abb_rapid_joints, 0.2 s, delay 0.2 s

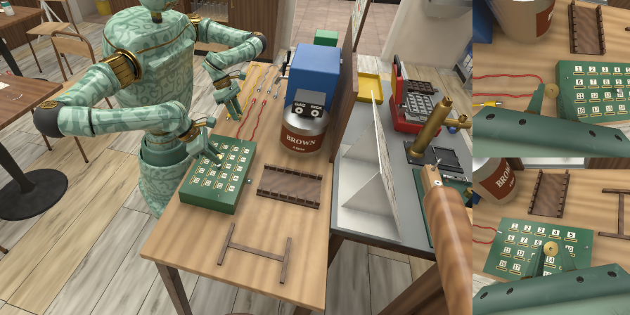R joints 125 77 -115 121 -110 59 -2, 519 -302 154, 49 32 -81, 54 -84 -1, 26. L joints 98 7 -86 112 -163 119 59, 467 -49 142, 49 -7 -87, -5 -100 6, 27. Torso joints 244. Base. Camera 859 -847 769, -32 64 -69, 89 45 0
T_ROB_R: MoveAbsJ [124.9,77.1,-115.2,121.0,-110.2,58.7,-2.5], vmax, fine, tool0;
T_ROB_R: g_MoveTo 26.4;
T_ROB_L: MoveAbsJ [97.9,7.3,-86.3,112.0,-163.1,119.4,59.1], vmax, fine, tool0;
T_ROB_L: g_MoveTo 26.6;
Set_torso [244.1];
Set_base [0.0,0.0,0.0];

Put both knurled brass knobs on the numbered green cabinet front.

T_ROB_R: MoveAbsJ [124.7,82.2,-115.5,106.5,-94.8,60.9,-32.9], vmax, fine, tool0;
T_ROB_R: g_MoveTo 0.0;
T_ROB_L: MoveAbsJ [106.6,-9.6,-98.3,93.9,-155.6,114.0,74.4], vmax, fine, tool0;
T_ROB_L: g_MoveTo 0.0;
Set_base [0.1,0.2,0.0];
